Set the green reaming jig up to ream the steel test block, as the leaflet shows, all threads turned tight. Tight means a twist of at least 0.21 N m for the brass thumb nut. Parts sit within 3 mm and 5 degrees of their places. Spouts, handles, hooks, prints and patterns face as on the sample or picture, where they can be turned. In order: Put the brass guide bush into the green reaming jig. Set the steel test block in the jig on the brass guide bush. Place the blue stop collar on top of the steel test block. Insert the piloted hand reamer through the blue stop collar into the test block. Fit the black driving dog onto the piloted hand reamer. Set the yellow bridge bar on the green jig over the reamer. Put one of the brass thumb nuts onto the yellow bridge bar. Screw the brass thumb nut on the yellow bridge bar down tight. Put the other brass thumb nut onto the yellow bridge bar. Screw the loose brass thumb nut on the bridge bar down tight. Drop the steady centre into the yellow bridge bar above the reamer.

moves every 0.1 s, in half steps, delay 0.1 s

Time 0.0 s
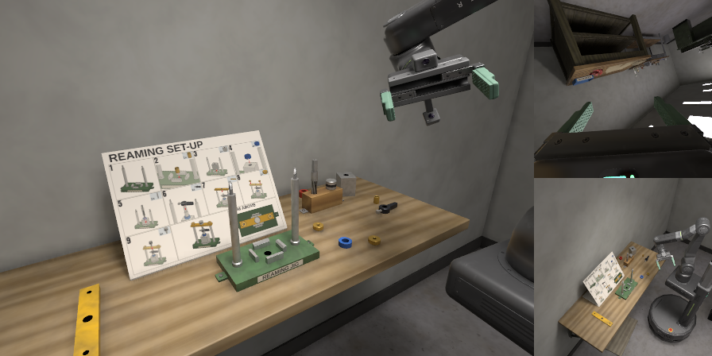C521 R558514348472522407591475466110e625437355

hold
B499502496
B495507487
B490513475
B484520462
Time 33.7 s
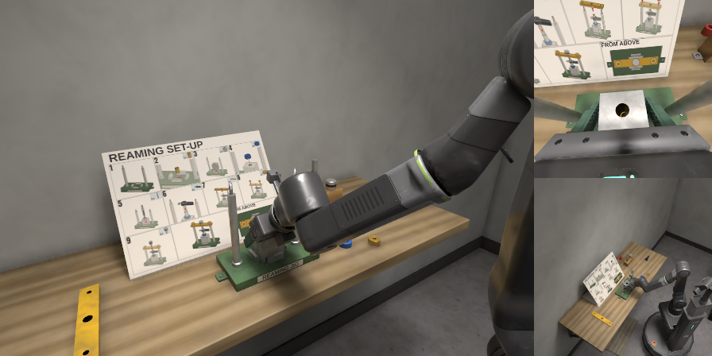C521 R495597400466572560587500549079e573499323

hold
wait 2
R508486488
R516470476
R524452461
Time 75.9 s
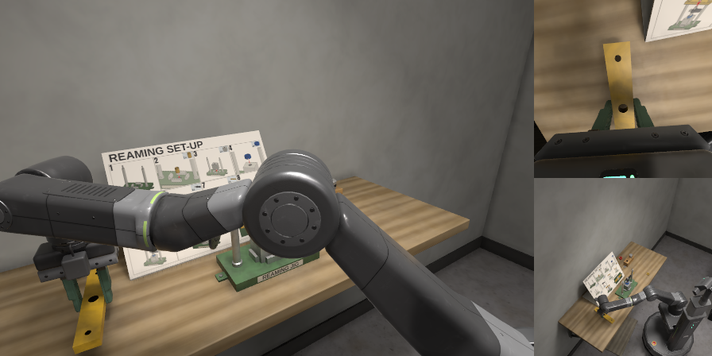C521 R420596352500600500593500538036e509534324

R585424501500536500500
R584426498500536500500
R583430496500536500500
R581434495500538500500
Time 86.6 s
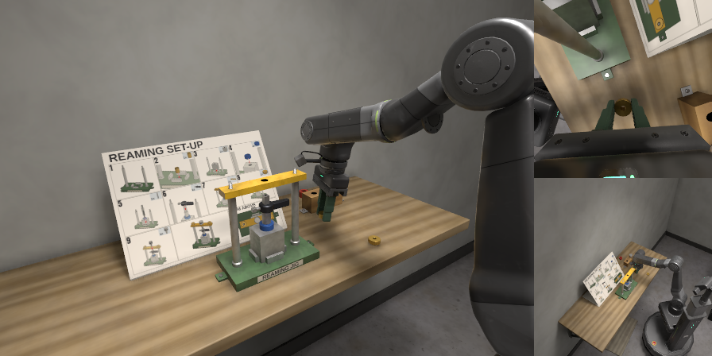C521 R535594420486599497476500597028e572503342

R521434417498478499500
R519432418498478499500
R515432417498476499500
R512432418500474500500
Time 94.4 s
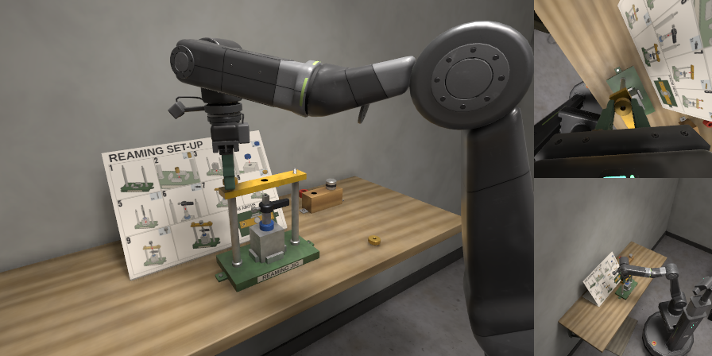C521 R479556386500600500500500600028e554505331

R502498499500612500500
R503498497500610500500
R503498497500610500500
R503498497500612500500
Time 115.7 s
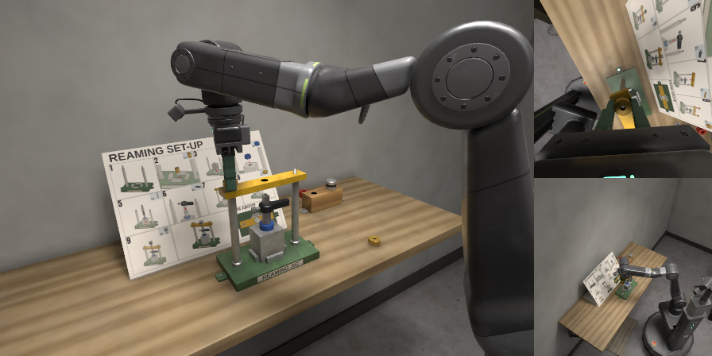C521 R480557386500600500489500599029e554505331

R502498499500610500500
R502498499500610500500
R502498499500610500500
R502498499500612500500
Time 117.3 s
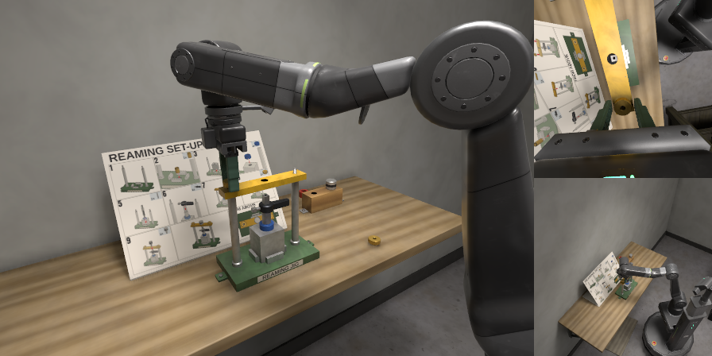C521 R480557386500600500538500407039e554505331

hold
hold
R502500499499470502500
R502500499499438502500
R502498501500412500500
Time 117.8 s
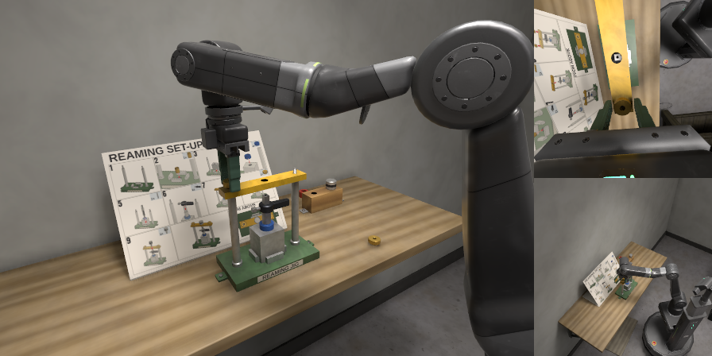C521 R480557386500600500552500415039e554505331

R500498500500398500500
R500500500500392500500
R502498499500388500500
R502498499500388500500
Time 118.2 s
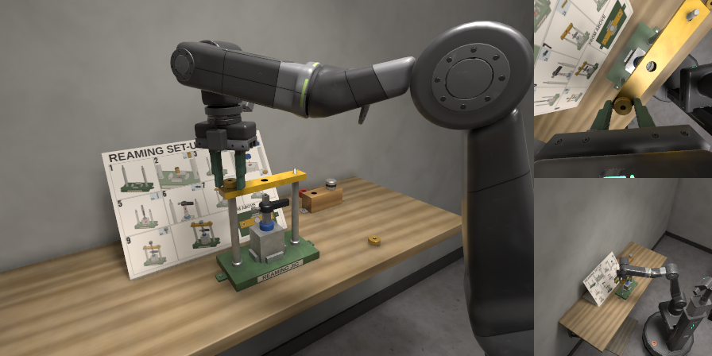C521 R479557386500600500597500474039e554505331

R502498499500390500500
R502500501500390500500
R502500501500390500500
R502498501500388500500
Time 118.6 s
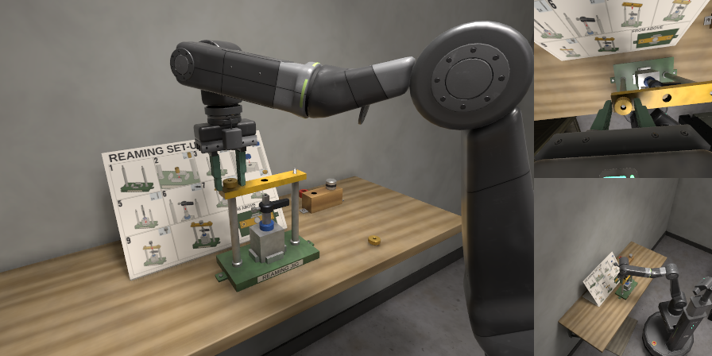C521 R480557386500600500584500555039e554505331

R502498499500388500500
R502500499500390500500
R502500499499390502500
R502498501499390502500
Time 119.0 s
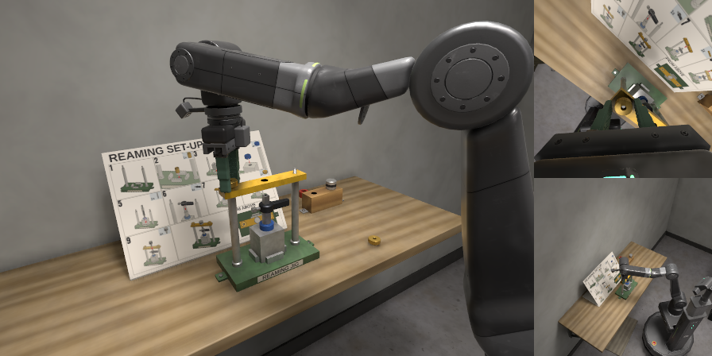C521 R480557386500600500516500599039e554505331

R502498501502390501500
R502500501502388501500
R502498499500388500500
R502498499500390500500
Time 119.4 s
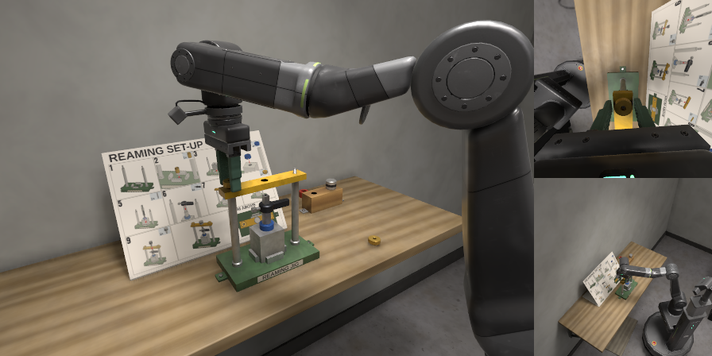C521 R480557386500600500437500578039e554505331

R502500501500390500500
R502500501500390500500
R502498501500390500500
R502498499500388500500
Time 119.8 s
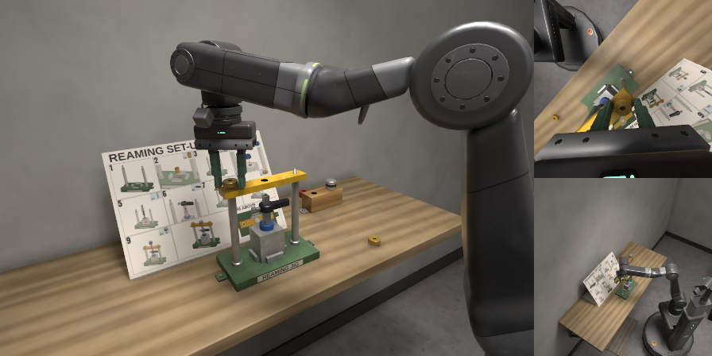C521 R480557386500600500400500506039e554505331

R502498499500390500500
R502500499499406502500
R502500501499426502500
R502498501500458500500
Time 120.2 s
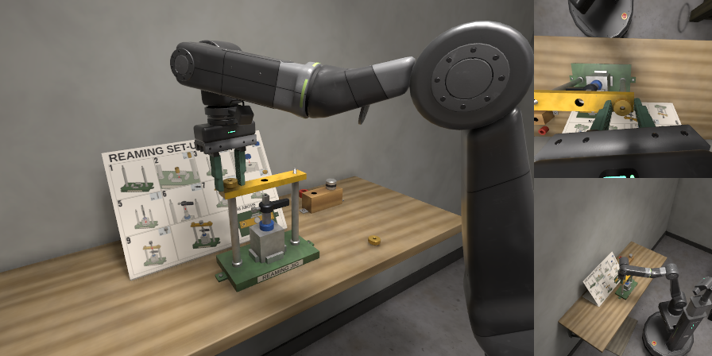C521 R480557386500600500423500436039e554505331

R502498501500486500500
hold
R502498499500500500461
hold
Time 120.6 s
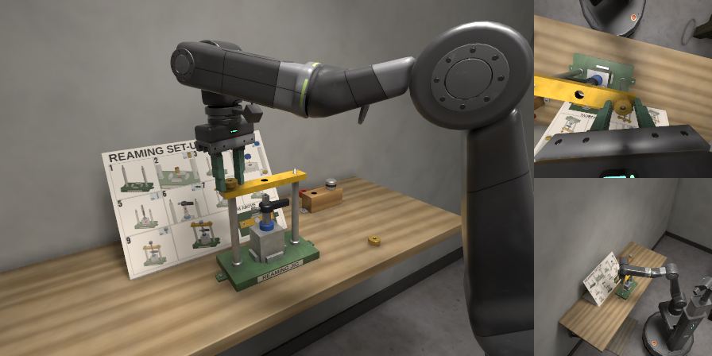C521 R480557386500600500432500427039e554505331

hold
hold
hold
hold
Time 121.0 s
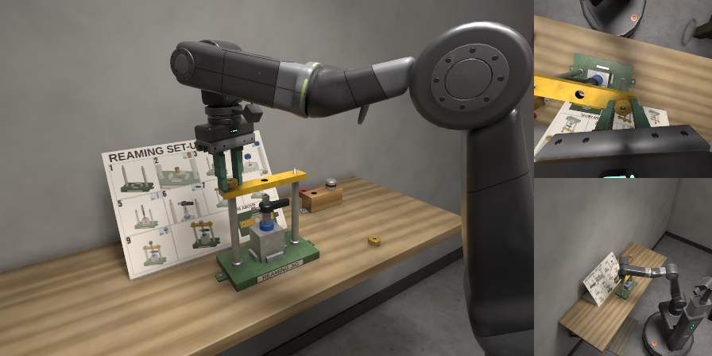C521 R480557386500600500431500427028e554505331

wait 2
R502500499500528500500
R502500499500560500500
R502500499500584500500
R502500499500600500500
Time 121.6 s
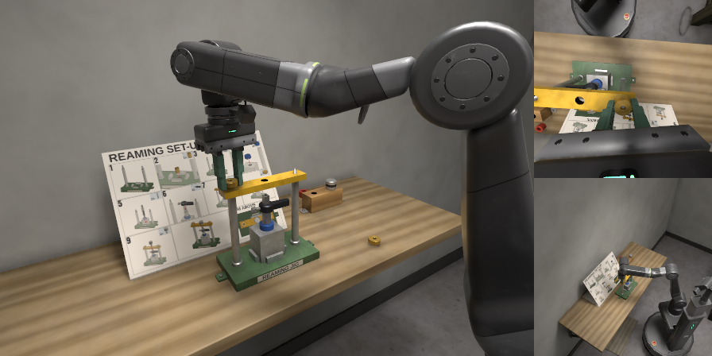C521 R480557386500600500417500444028e554505331

R502500499500606500500
R502500499500608500500
R502500499500608500500
R502500499500606500500
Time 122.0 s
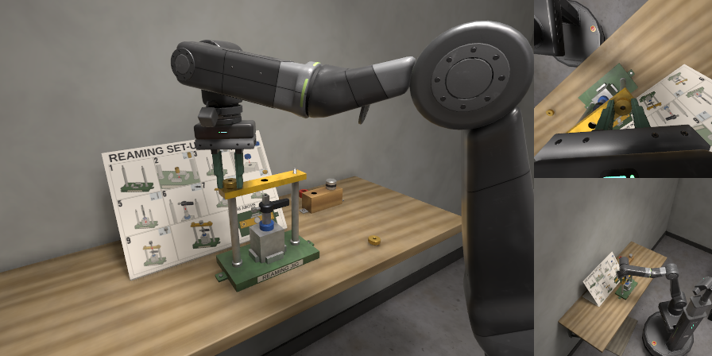C521 R480557386500600500402500518028e554505331

R502500499500606500500
R502500499500608500500
R502500499500608500500
R502500499500608500500
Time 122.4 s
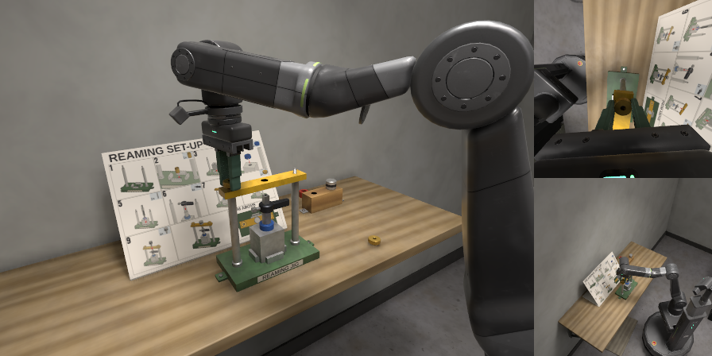C521 R479557386500600500445500583028e554505331

R502500499500606500500
R502500499500606500500
R502500499498608499500
R503500497498608499500
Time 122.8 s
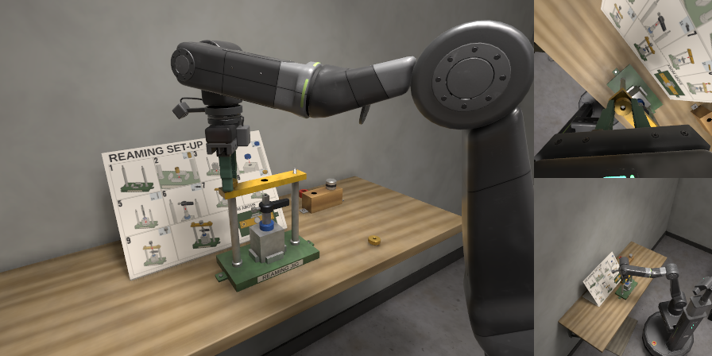C521 R479557386500600500522500598028e554505331

R503500497500608500500
R503500497500606500500
R503500497498606499500
R503500497498608499500
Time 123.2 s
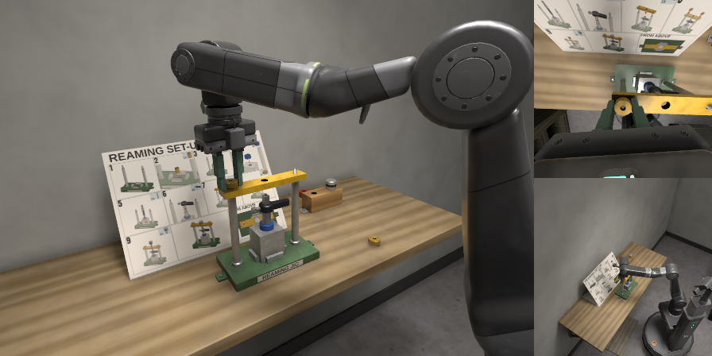C521 R480557386500600500586500552028e554505331

R503500497500608500500
R503500497500606500500
R503500497500606500500
R503500497498608499500
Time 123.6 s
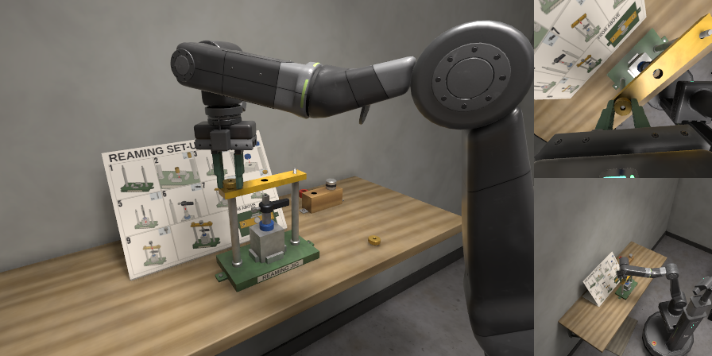C521 R480557386500600500597500474028e554505331

R501500496498608501500
R501500498500604500500
R502500499500594500500
R504500499500576500500
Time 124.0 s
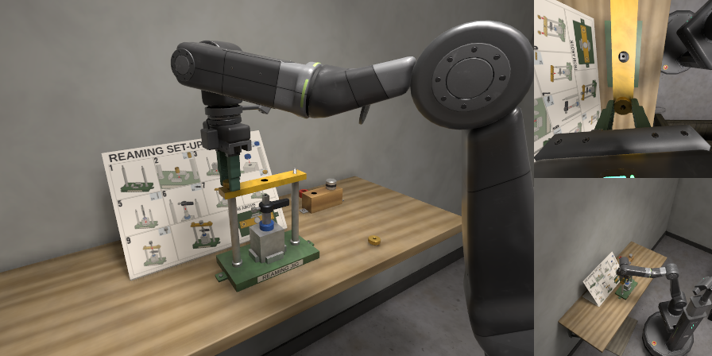C521 R479557386500600500549500413030e554505331

R504500499500544500500
hold
hold
hold
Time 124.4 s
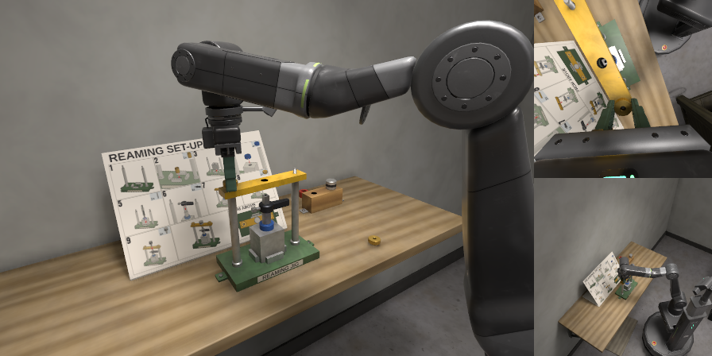C521 R480557386500600500516500401028e554505331

R501500498500512500500
R501500498500522500500
R501500498500518500500
hold
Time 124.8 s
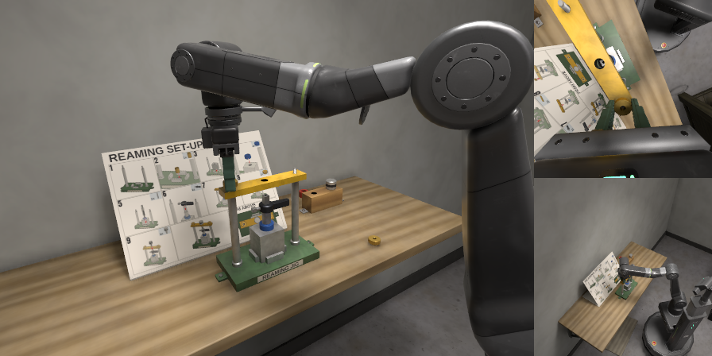C521 R480557386500600500509500400029e554505331

hold
R502500499500502500515
hold
hold
hold
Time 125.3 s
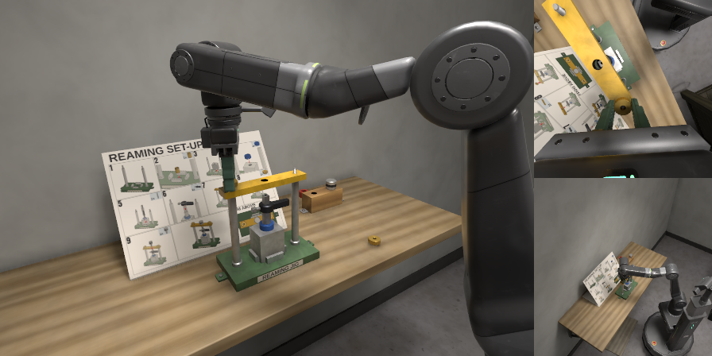C521 R479557386500600500506500400029e554505331

R502498499
hold
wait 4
R504498501
hold
